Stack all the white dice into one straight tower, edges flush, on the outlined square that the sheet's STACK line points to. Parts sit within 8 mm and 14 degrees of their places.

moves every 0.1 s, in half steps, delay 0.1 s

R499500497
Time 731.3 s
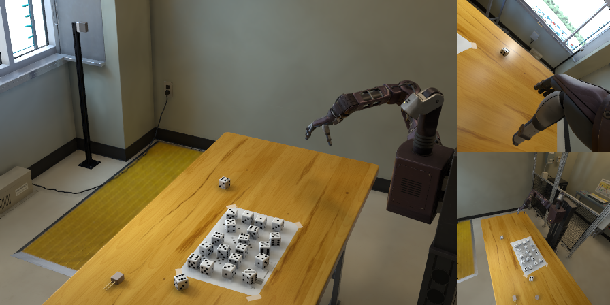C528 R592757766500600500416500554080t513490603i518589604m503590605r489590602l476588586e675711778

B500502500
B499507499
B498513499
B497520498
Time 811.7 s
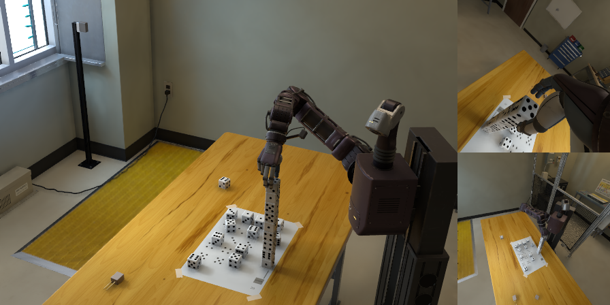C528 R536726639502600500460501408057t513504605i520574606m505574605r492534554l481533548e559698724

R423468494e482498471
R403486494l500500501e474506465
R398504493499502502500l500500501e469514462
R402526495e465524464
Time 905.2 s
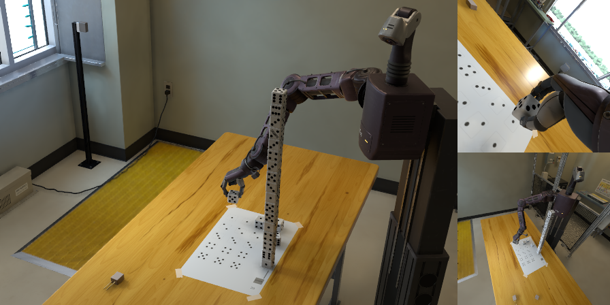C528 R507778702499600500401499517032t513514604i520559605m505559605r492534548l482534543e561687736

R507394456501474498500e508436527
R507394456500474500500e508436523
R507394456500474500500e506438517
R506394457500474500500e507440513
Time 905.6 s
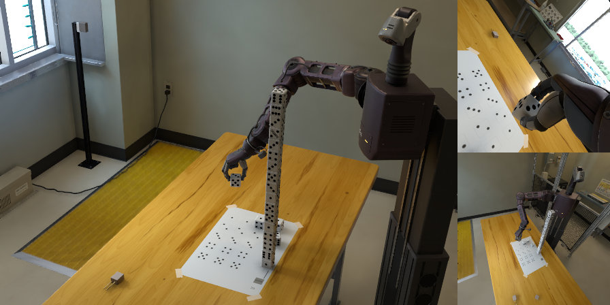C528 R508755692499600500400499498032t512514604i520559605m505559605r492535548l482535542e563674741

R507392456499472497500e508440511
R507394456499472497500e509442505
R504394456500474500500e507440504
R504396456500474500500e505442498
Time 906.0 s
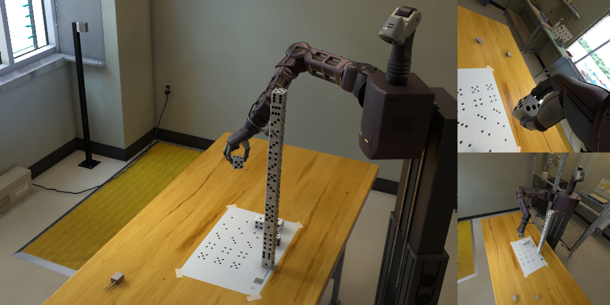C528 R509732684500600500403500478032t512514604i520559605m505559605r492535548l482535542e564661742

R507394456500474500500e506444497
R507394456500474500500e506444494
R507392456500474500500e504442489
R507394456501474498500
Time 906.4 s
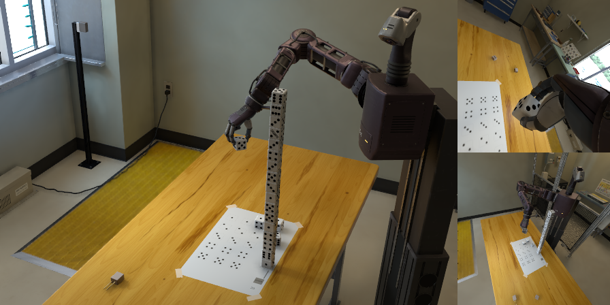C528 R511709675499600500409499459032t512514604i520559605m505559605r492535548l482535542e565648741

R505394455500472500500
R504394456498474499500
R506396457498474499500i500493499m500491497r500501499
R508394457500474500500e499454474
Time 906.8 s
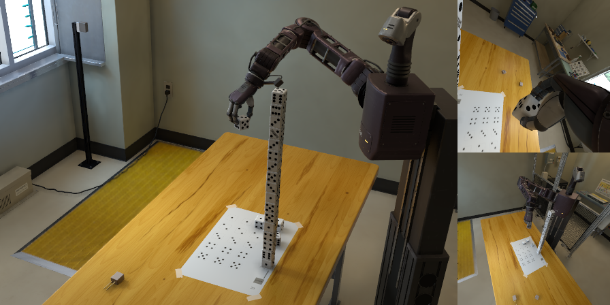C528 R511686665500600500419500441032t512514604i520559605m505559605r492535547l482535542e565639737

R508396457500474500500e496456470
R508392454500474500500e492460466
R507394456500474500500e489464462
R509398455500474500500e489466459
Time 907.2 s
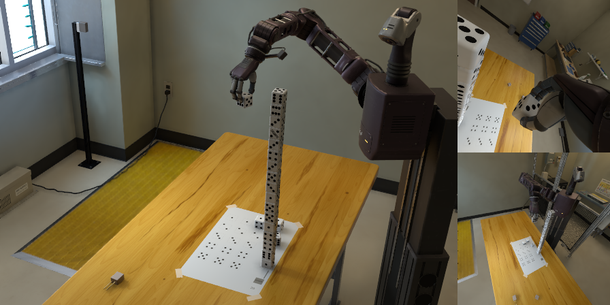C528 R513662656500600500432500427032t512514604i520559606m505559605r492536547l482535542e564629729

R517400454500472500500e489466457
R536410452500470500500e495466460
R561428449500470500500
R585456451500470500500
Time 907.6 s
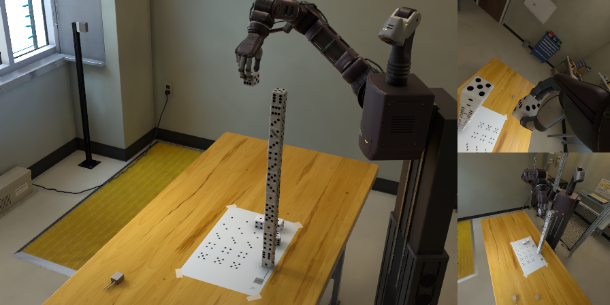C528 R520643646500600500450500413032t512514604i520559606m505559605r492536547l482535542e562622721

R595484457500472500500
R577508470500480500500
R550522480501488498500e507498508
R522518489
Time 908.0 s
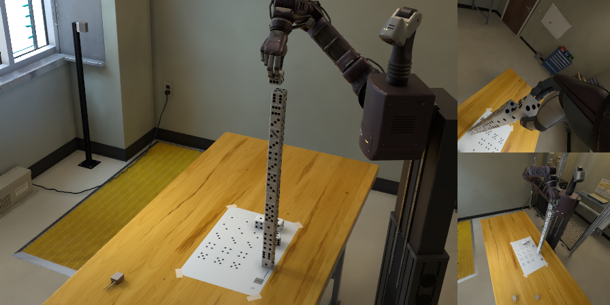C528 R536643639500600500464500407032t512514604i520559606m505559605r492536547l482535542e564620721

R507508495
R502502497498500499500
hold
R502500497
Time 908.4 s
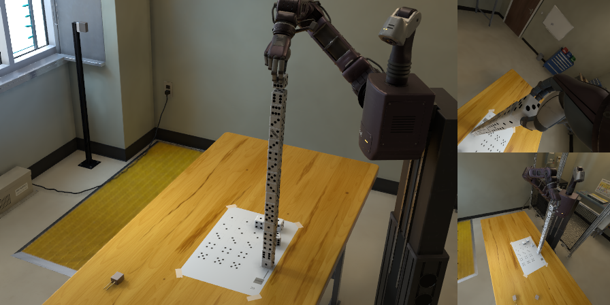C528 R537644639500600500465500406032t512514604i520559606m505559605r492536547l482535542e564620721

R502506497501504503500
R503514495500506504500
R503512495
R502508497499502502500
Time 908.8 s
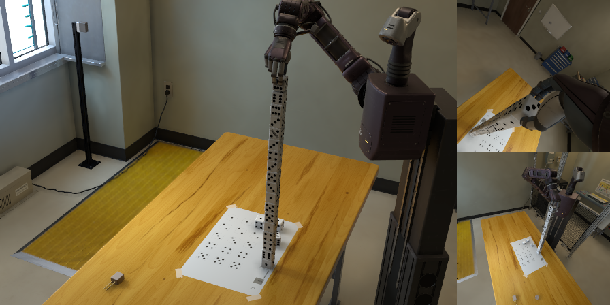C528 R537647639498600499462499407032t512514604i520559606m505559605r492536547l482535542e564621722

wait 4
R502500497
hold
R505500496
hold
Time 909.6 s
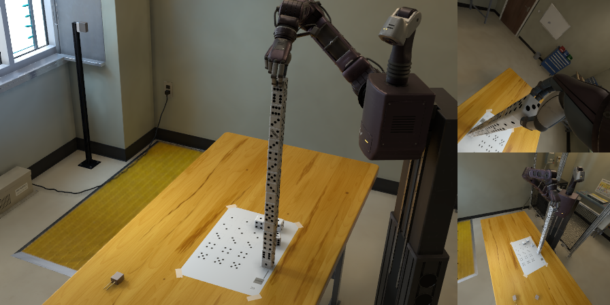C528 R537647638498600499462498408032t512514604i520559606m505559605r492536547l482535542e564621722

R502500497
Rt501516497i498492498m500490496
Rt501512498i499494498m500493497
Rt500504500i500498500m500497500
Rt500499500i501502500m500501500
Rt500497500i500504500m500504500
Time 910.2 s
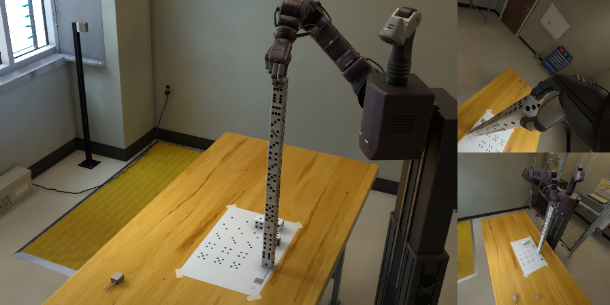C528 R537647638498600499462498408034t512512605i520559606m505559606r492536547l482535542e564621722

Rt500496500i500505500m500505500
Rt500489500i500514500m500516500r500499504l500499503
Rt500494500i500512500m500512500r500499503
Rr500498506l500498505
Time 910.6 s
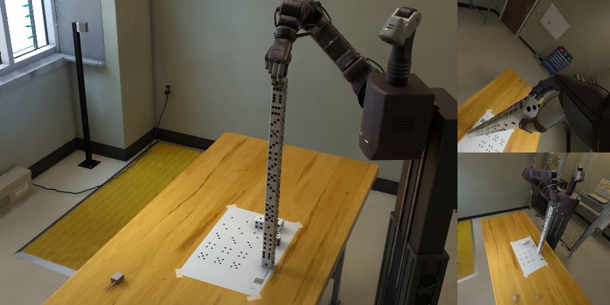C528 R537647638498600499462498408052t512505605i520569606m505570606r492535549l482535544e564621722

Rr500500503l500499502
Rr500500503l501498503
Rr500500502l501499502
Rt501501500
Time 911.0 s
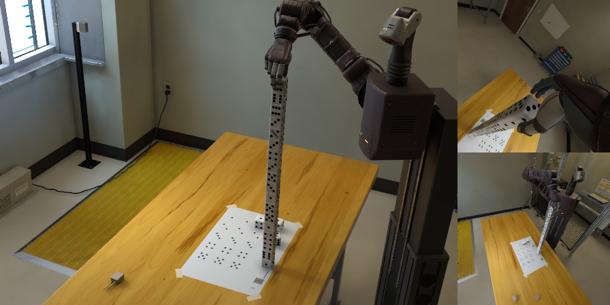C528 R537647638498600499462498408057t512504604i520574605m505574605r492535553l482532548e564621722

R502496497l500500501
R501474498r500500501
R495454504
R469456526l500501501
